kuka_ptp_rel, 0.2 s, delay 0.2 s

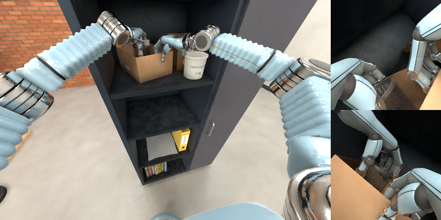R joints 72 69 -52 89 -100 33 -167, 677 -162 1405, 34 19 -92, 81 45 39, 1, tips 17 77 124, 24 94 126, 6 94 126, -11 92 122, -27 95 106. L joints 87 29 -52 70 39 -52 44, 727 -76 1431, 37 -13 -92, -86 33 -39, 83, tips 16 -37 128, 25 -136 127, 6 -137 127, -11 -132 122, -27 -134 107. Torso joints 610. Camera 95 -23 1577, 72 -20 -66, -27 -96 0

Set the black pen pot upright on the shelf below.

R: PTP_REL {A1 0.15, A2 -0.02, A3 0.01, A4 -0.10, A5 0.12, A6 0.12, A7 -0.08}
R: GRIP(0.5)
L: PTP_REL {A1 0.83, A2 0.55, A3 0.31, A4 0.59, A5 0.38, A6 -1.03, A7 0.16}
L: GRIP(68.3)
SET_torso({t1 -1.2})
